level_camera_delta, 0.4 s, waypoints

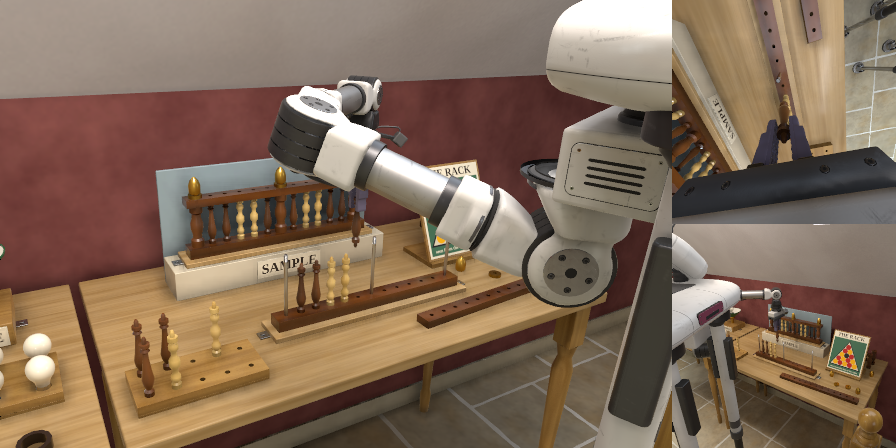R 55 378 1089, 0 100 -1, 49 0 -87, 16. Base. Camera 635, 1 36 93, 100 -3 0

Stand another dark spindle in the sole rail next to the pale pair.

R511591506501500500484 B500500500
